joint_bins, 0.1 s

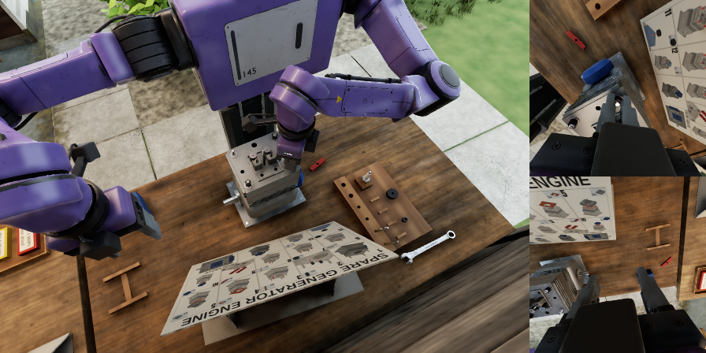R joints 132 87 68 119 -27 -136 85, 390 -383 1125, 0 0 -100, -1 -100 0, 60. L joints 69 10 108 115 -48 -143 -157, 325 -49 1021, 0 0 -100, 74 -67 0, 12. Torso joints 798. Base. Camera 582 -217 1539, -43 16 -89, 43 90 -4

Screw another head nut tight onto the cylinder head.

128 128 128 128 128 128 128 164 128 128 128 128 128 128 128 73 128 128 128 128
